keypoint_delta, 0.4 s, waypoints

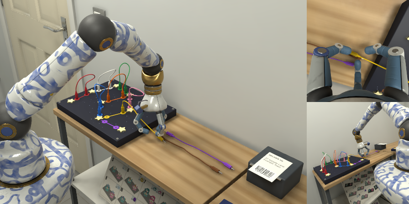R -12 758 1101, 1 97 -22, -45 20 87, 36, tips 0 -26 133, 23 13 133, -23 13 132. Base. Camera 788, -1 50 87, 100 2 0

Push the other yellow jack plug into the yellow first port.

R476522501578483527583490493t500505500i492495500m506496500 B500500500
